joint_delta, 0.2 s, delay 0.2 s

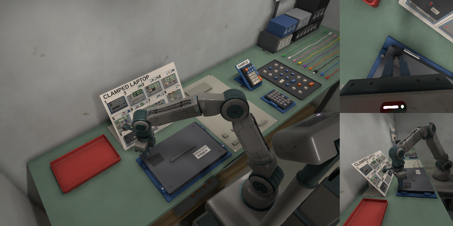R joints -16 28 37 88 -18 69 18, 450 357 63, 0 1 -100, 62 -79 -1, 15. Torso joints 327. Base. Camera -131 597 986, 58 -37 -73, -56 -83 -2

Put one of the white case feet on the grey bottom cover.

R499496500498499505496485 B500500500
